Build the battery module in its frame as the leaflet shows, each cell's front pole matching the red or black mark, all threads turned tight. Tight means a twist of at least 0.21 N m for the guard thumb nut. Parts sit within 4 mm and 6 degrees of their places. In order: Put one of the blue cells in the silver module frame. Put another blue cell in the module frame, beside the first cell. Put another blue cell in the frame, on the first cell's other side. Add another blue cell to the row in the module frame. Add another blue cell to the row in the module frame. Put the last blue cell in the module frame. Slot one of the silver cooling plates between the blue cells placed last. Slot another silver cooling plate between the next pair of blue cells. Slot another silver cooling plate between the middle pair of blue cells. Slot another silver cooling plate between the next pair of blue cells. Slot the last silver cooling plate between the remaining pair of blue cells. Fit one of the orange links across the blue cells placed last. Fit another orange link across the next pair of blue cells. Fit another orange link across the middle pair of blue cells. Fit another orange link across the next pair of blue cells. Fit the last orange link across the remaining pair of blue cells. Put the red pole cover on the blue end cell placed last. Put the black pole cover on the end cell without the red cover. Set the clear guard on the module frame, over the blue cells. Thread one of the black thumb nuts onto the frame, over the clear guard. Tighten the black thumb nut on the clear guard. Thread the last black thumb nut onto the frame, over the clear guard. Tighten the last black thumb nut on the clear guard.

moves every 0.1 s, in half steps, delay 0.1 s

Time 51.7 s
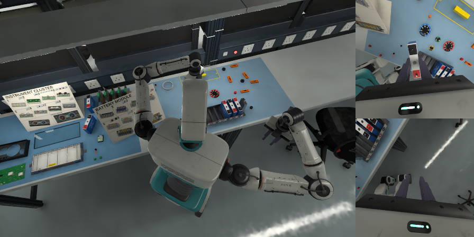C561 R618738342501600501572500431033e639704279 L522744433500600500566500575026e449695425

hold
hold
hold
hold
L518506498500506500500
L539516495500512500500
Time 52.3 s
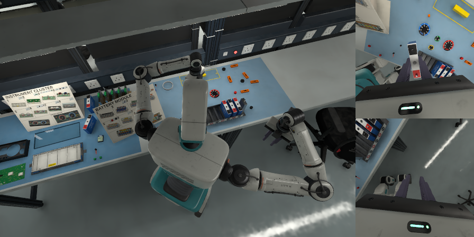C561 R618738342501600501573500431033e639704278 L523744433500600500566500575026e450695426

L565528492500520500500
L586536491500528500500
L596542490500532500500
L598544489502532499500
L596544490502530499500
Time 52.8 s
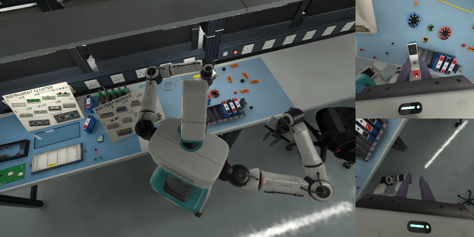C561 R618738342501600501573500431033e639704278 L541753431500600499581501559026e468699426

L598544489501530497500e591516477
L597542492501532497500e589516469
L592540491502530499500e588520461
L573532492502524499500e574518464
L549520494502516499500e552508472
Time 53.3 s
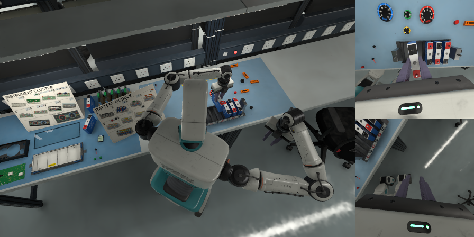C561 R618738342501600501573500431033e639704278 L567766429500600499594501534026e493704419

L523506500501508497500e525502487
Le506502498
L500496500
hold
L500496500
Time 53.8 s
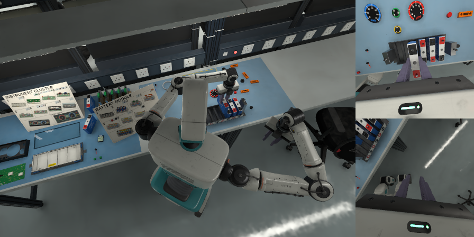C561 R618738342501600501573500431033e639704278 L574769428501600500596500527026e500706415

hold
hold
hold
L499512498
L499528498
L498546501
